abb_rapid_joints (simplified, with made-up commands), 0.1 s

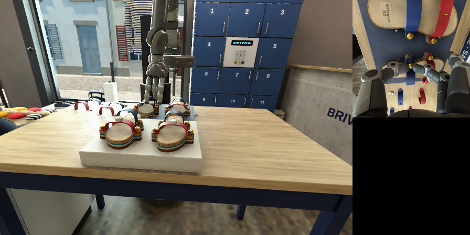R joints 48 27 -5 137 15 10 -23, 299 -312 76, 9 -10 -99, 64 -76 14, 7, tips 0 -17 158, 30 95 176, 0 13 160, -30 94 176. Torso joints 853. Base. Camera 932 -823 284, -65 67 -36, 71 70 3
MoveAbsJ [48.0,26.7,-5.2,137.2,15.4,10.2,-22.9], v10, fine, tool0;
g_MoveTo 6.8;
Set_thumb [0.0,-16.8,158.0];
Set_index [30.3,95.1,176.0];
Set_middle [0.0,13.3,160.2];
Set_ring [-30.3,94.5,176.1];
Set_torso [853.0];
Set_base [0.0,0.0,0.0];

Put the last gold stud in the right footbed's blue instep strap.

MoveAbsJ [50.7,29.1,-2.5,137.4,16.8,6.3,-23.3], v150, fine, tool0;
g_MoveTo 0.0;
Set_thumb [0.0,-11.7,154.4];
Set_index [30.3,95.0,176.1];
Set_middle [0.0,3.7,154.5];
Set_ring [-30.3,94.5,176.0];
